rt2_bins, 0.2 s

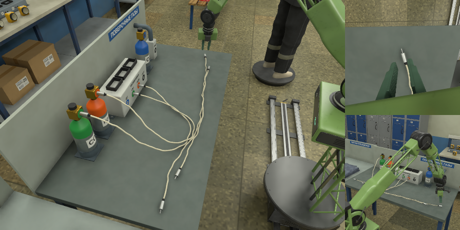R 833 -288 55, 7 -15 -99, -91 -41 0, 25. Base. Camera 428 1042 797, 31 -65 -69, -90 -43 0

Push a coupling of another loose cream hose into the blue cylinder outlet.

0 128 126 128 128 128 128 193 128 128 128
